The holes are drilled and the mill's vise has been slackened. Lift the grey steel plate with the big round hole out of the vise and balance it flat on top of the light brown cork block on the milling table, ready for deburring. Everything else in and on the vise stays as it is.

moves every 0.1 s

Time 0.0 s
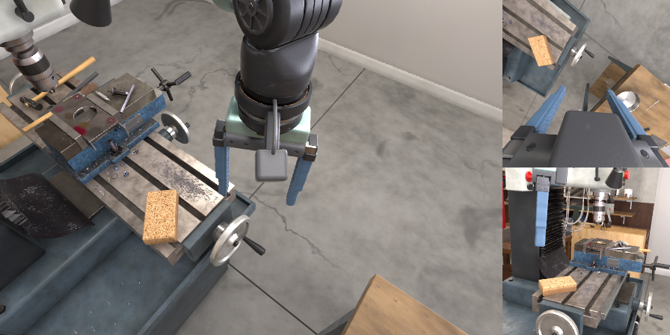C554 R500586301493600495599506486080e463526367

R500500500500500500489
R499497504500495500500
R498493510501487501500
R495490519502478501500
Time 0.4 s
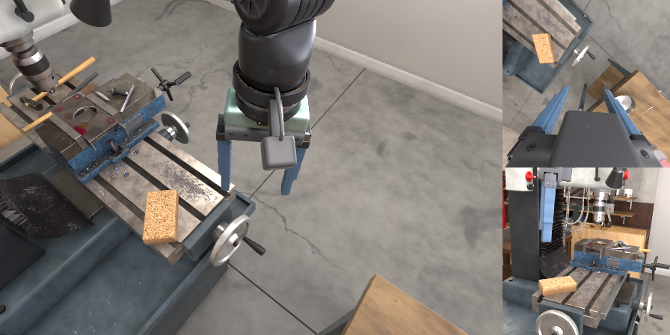C554 R500584304493600494600507500069e462525369

R492489526502471501500
R486492533502468502500
R479499539503468502500
R472508542503468502500
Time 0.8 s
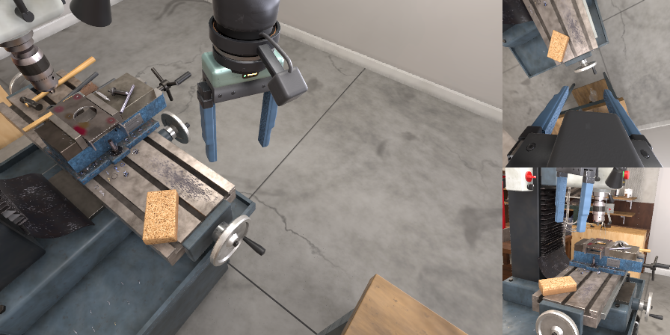C554 R492582320493600494588509546069e454525381

R467515542503468502500
R462519538501468504500
R459522534497468508500
R457523531494470512500
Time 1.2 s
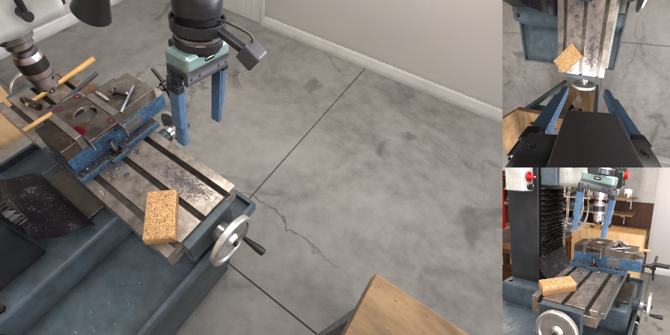C554 R475591336487598487555518582069e444532405

R455523528491472515500
R454522526490474517500
R453520525491475519500
R451519524492475521500
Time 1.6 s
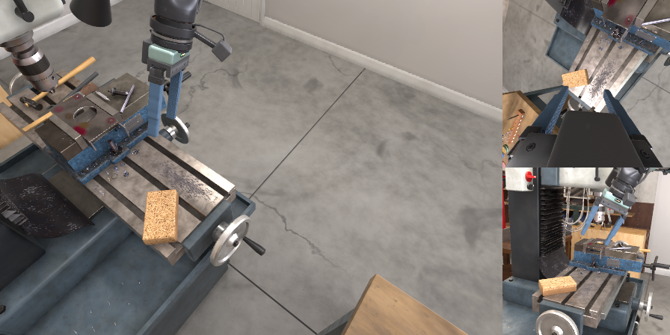C554 R454601347471589465511540591069e446539437

R450518523494475522500
R450516523498475522500
R451514522502475521500
R454512520506475520500
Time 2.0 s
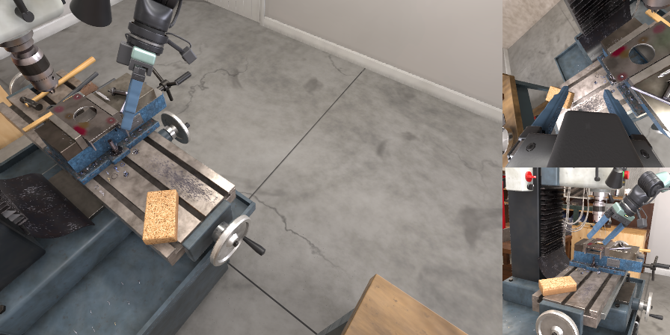C554 R433608357461578450464537586069e458541461

R460511518510475518500
R466509516512476517500
R471506513512477516500
R478504509511480513500
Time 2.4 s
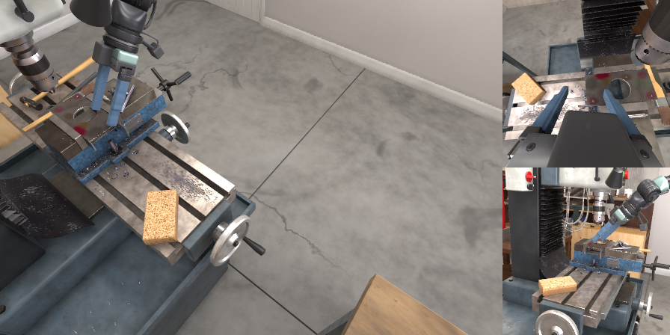C554 R418611364460576449429510570069e461530462

R484503506508485510500
R490502504505491506500
R495501503
R498500501
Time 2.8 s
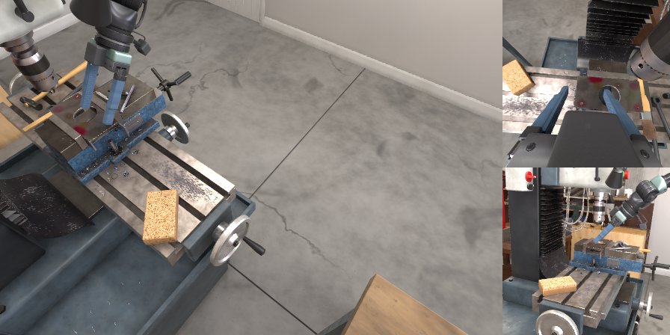C554 R415612365461577449421500561069e460524459

hold
hold
R499501500
R498504499
R497507498
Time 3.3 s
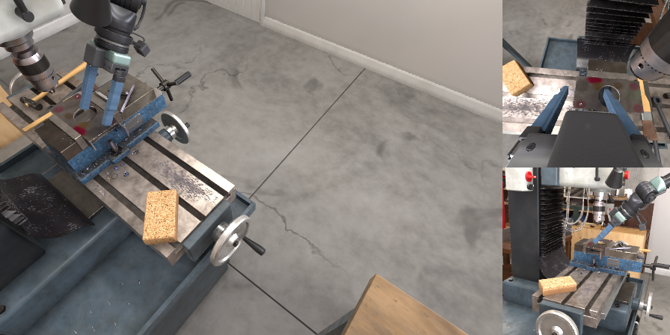C554 R414613365461577450421500562069e459525459

R497509497
R497510498
R497509499
R499507500
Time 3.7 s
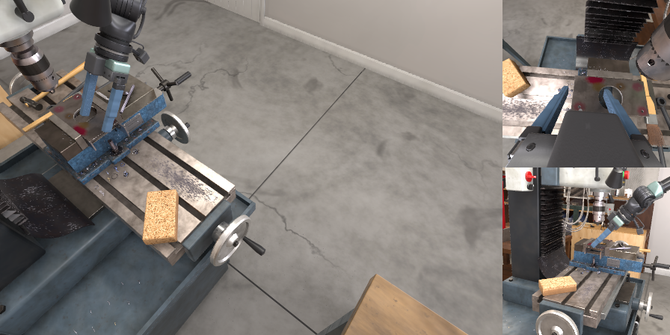C554 R413617364461577450421500562069e458529458

R500505500499501501500
R500504500
R500502500500500500500
hold
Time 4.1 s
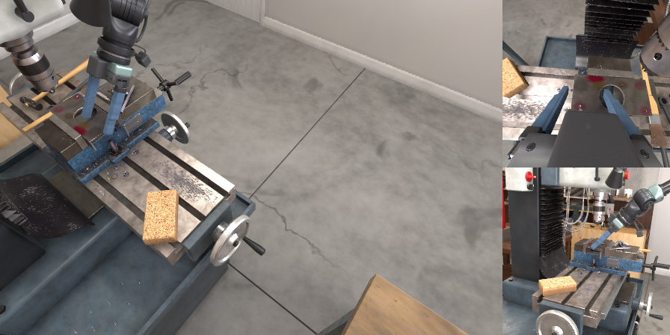C554 R413619364460576449422500562069e458532459

hold
R500500500500500500460
R499500500500500500460
R499500500500500500460
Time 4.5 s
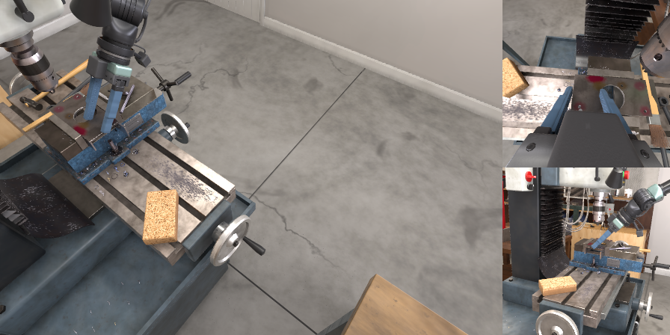C554 R413619364460576449421500562053e458532459

R500500500500500500490
R500499500500500500490
R500497500500500500490
R500495500
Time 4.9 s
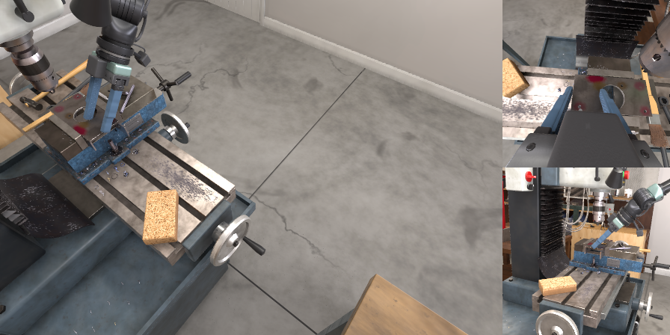C554 R413618364460577449422501562053e458531459

R500491500
R500489500
R500491500
R500492500
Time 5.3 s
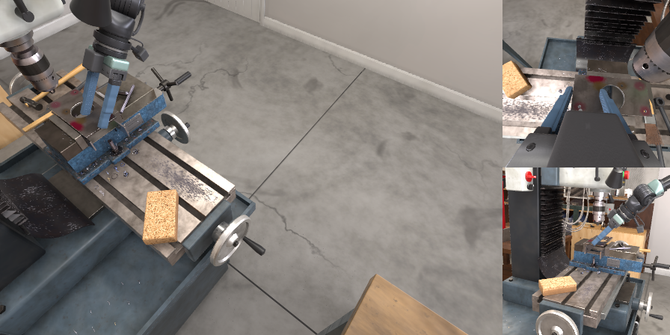C554 R413615364460577449422501562053e458528458

hold
hold
hold
R507498496
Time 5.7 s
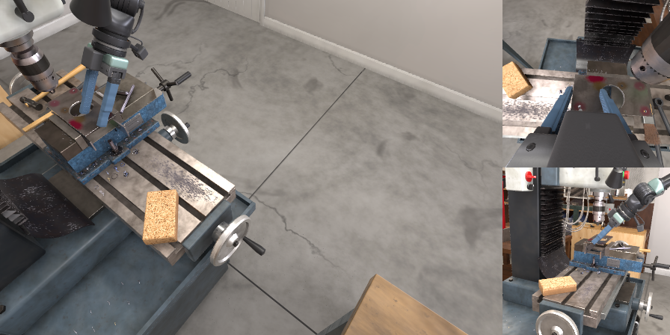C554 R413614364460577449422500562053e458526458

R515497491
R524497485500498501500
R531497480500496501500
R537497475500493501500
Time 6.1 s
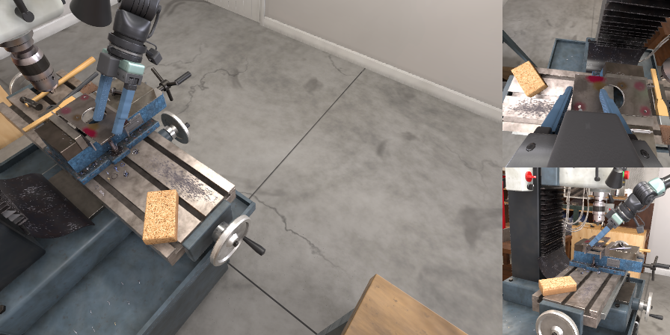C554 R424613357462576448419500559053e457530458

R542499473500492501500
R545501471500491500500
R545503469500491500500
R543507467500491500500
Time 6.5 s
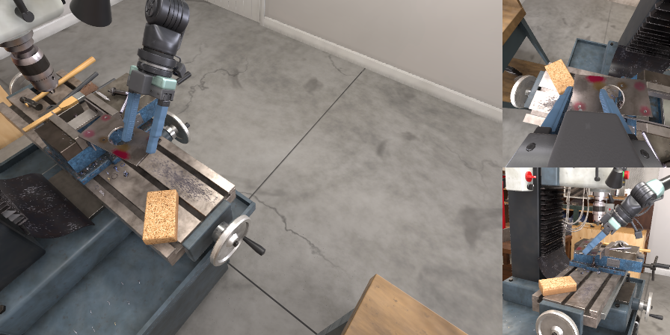C554 R444614343469576443412500548053e452536450

R540511465500491500500
R534515465500492501500
R528518465500492501500
R522519469500491500500
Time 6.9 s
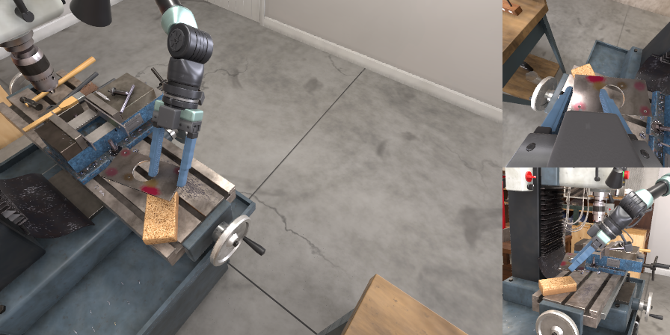C554 R458622327477576440407500536053e445547433

R516518473500491501500
R512516478500492501500
R510513482500493501500
R507508488500494501500
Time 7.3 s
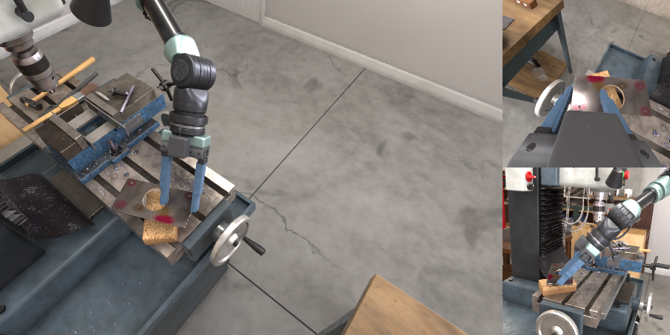C554 R463629318484576437403499524053e443553422

R505505493500496500500
R503502496500498500500
R501501498
hold
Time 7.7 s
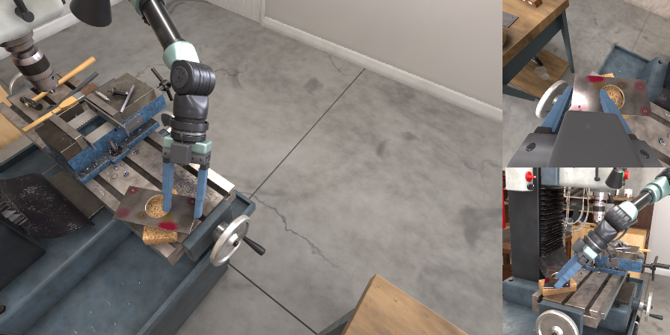C554 R464630316486577437402500521053e443553420

hold
hold
R500502500
R500505500
R500506500500500501500
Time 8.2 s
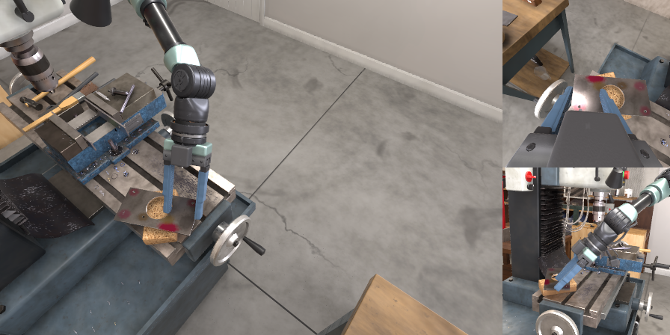C554 R464632316486577437402500521053e443554419

R500505500
R500503501
R500502501
hold
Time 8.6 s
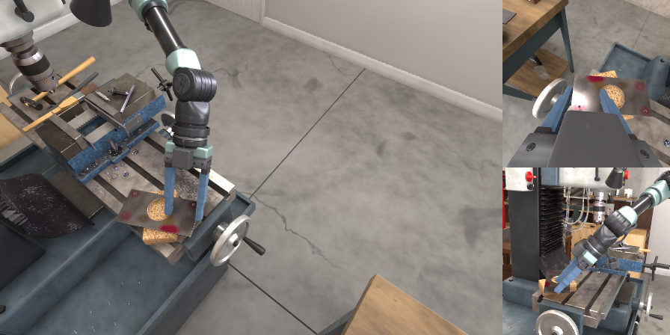C554 R464634316486577437402500521053e444556419

hold
hold
R499500500500500500510
hold
hold
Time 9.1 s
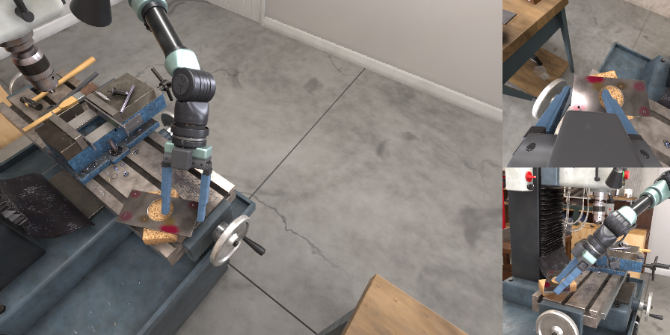C554 R464633316486577437402500521063e444556419

hold
R501498500
R501494500
R500489501
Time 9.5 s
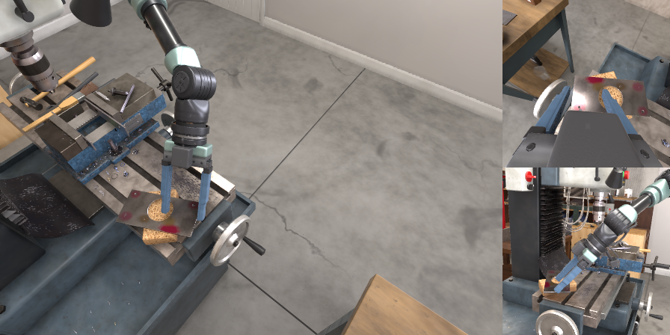C554 R464632316486577437402500521063e443555419

R500484503
R501480505500500500517
R502476507
R502475509
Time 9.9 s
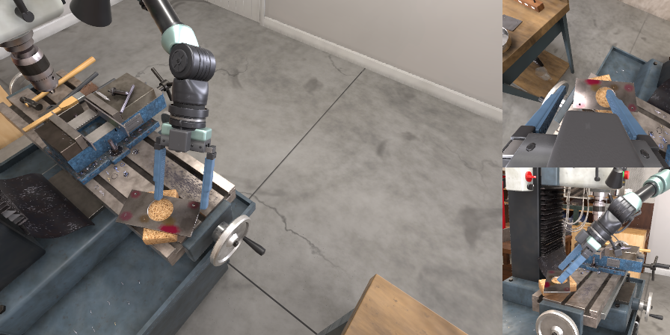C554 R465622319486577437402500521080e443548422

R502476511
R502480511
R502485509
R502490506
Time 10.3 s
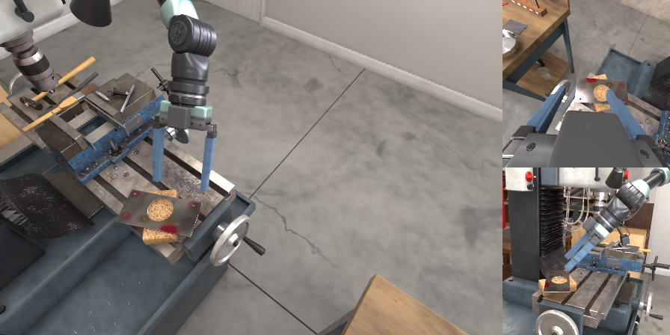C554 R466614323486577437402499522080e444540426

hold
R500499500
hold
hold
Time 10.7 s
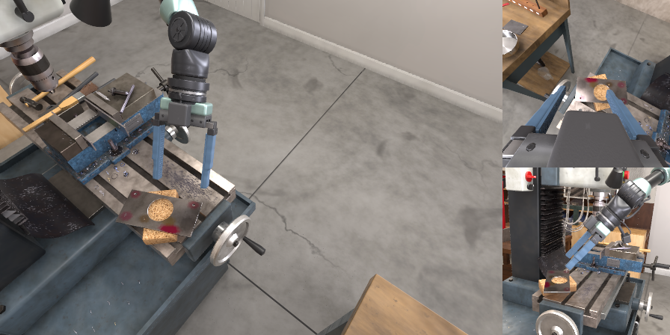C554 R466613324486577437402500522080e444539427

hold
hold
hold
hold
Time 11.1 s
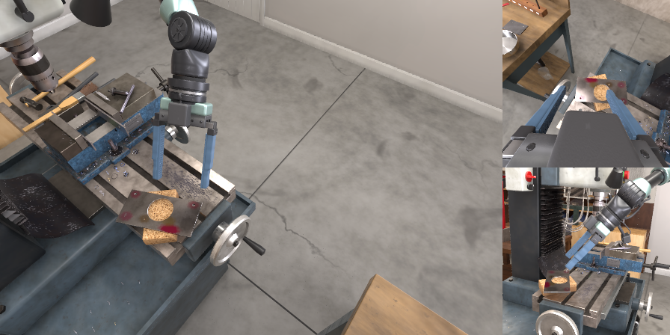C554 R466613324486577437402500521080e444539427

done
